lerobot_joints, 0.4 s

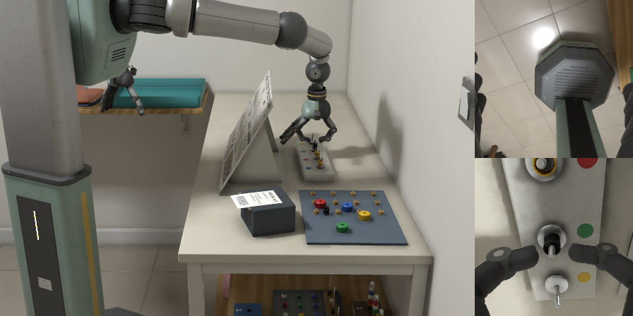R joints 72 58 -90 65 -72 -2 -19, 541 -510 61, 0 0 -100, -43 90 0, 24, tips 0 -22 129, 23 102 129, 0 20 131, -23 102 129. L joints 95 36 -116 113 -67 -5 -105, 454 170 112, 0 0 -100, 0 -100 0, 126, tips 0 76 145, 23 -74 147, 0 -74 147, -23 -74 147. Torso joints 809. Base. Camera -1171 -1075 721, 83 41 -37, 44 -90 -1
{"right_j1.pos": 72.2, "right_j2.pos": 58.3, "right_j3.pos": -89.7, "right_j4.pos": 65.1, "right_j5.pos": -72.5, "right_j6.pos": -2.0, "right_j7.pos": -19.2, "right_grip.pos": 19, "right_thumb_x.pos": 0.0, "right_thumb_y.pos": -22.1, "right_thumb_z.pos": 129.0, "right_index_x.pos": 23.0, "right_index_y.pos": 102.2, "right_index_z.pos": 129.1, "right_middle_x.pos": 0.0, "right_middle_y.pos": 19.9, "right_middle_z.pos": 130.9, "right_ring_x.pos": -23.0, "right_ring_y.pos": 102.4, "right_ring_z.pos": 129.3, "left_j1.pos": 94.7, "left_j2.pos": 36.0, "left_j3.pos": -115.7, "left_j4.pos": 112.7, "left_j5.pos": -67.3, "left_j6.pos": -5.1, "left_j7.pos": -105.2, "left_grip.pos": 100, "left_thumb_x.pos": 0.0, "left_thumb_y.pos": 75.7, "left_thumb_z.pos": 144.9, "left_index_x.pos": 23.0, "left_index_y.pos": -74.1, "left_index_z.pos": 146.5, "left_middle_x.pos": 0.0, "left_middle_y.pos": -74.1, "left_middle_z.pos": 146.5, "left_ring_x.pos": -23.0, "left_ring_y.pos": -74.1, "left_ring_z.pos": 146.5, "t1.pos": 808.5, "forward.pos": 0.0, "left.pos": 0.0, "turn_left.pos": 0.0}

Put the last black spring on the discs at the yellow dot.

{"right_j1.pos": 72.7, "right_j2.pos": 66.4, "right_j3.pos": -87.8, "right_j4.pos": 74.1, "right_j5.pos": -74.9, "right_j6.pos": -2.9, "right_j7.pos": -15.7, "right_grip.pos": 19, "right_thumb_x.pos": 0.0, "right_thumb_y.pos": -22.0, "right_thumb_z.pos": 129.1, "right_index_x.pos": 23.0, "right_index_y.pos": 102.3, "right_index_z.pos": 129.0, "right_middle_x.pos": 0.0, "right_middle_y.pos": 19.7, "right_middle_z.pos": 130.8, "right_ring_x.pos": -23.0, "right_ring_y.pos": 102.6, "right_ring_z.pos": 129.7, "left_j1.pos": 94.8, "left_j2.pos": 36.0, "left_j3.pos": -115.7, "left_j4.pos": 112.8, "left_j5.pos": -67.3, "left_j6.pos": -5.2, "left_j7.pos": -105.1, "left_grip.pos": 100, "left_thumb_x.pos": 0.0, "left_thumb_y.pos": 75.8, "left_thumb_z.pos": 144.9, "left_index_x.pos": 23.0, "left_index_y.pos": -74.1, "left_index_z.pos": 146.5, "left_middle_x.pos": 0.0, "left_middle_y.pos": -74.1, "left_middle_z.pos": 146.5, "left_ring_x.pos": -23.0, "left_ring_y.pos": -74.1, "left_ring_z.pos": 146.5, "t1.pos": 808.5, "forward.pos": -0.1, "left.pos": -0.1, "turn_left.pos": 0.0}
